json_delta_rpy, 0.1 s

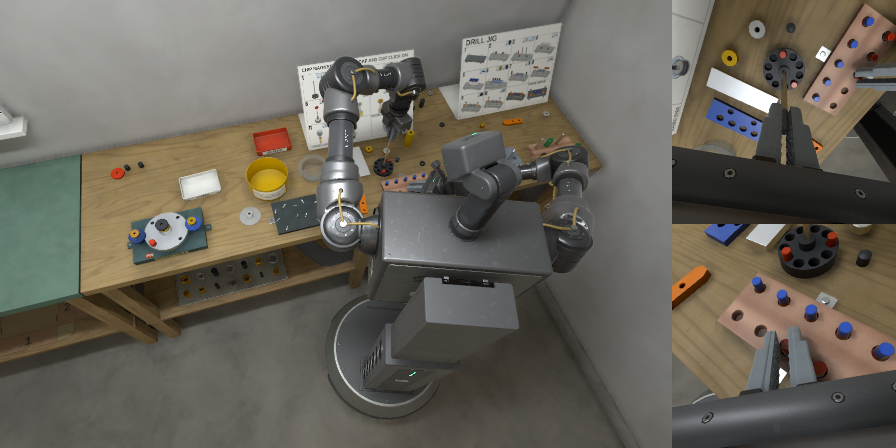R 479 1 40, 32 70 -64, 91 -42 0, 10. L 579 104 197, 0 0 -100, -82 -58 0, 7. Base. Camera -361 281 1244, 48 -1 -88, 7 -100 4

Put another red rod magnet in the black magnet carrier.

{"right": {"position": {"x": 0.2, "y": 0.0, "z": 6.0}, "grip": 0.08}, "left": {"grip": 0.00}}
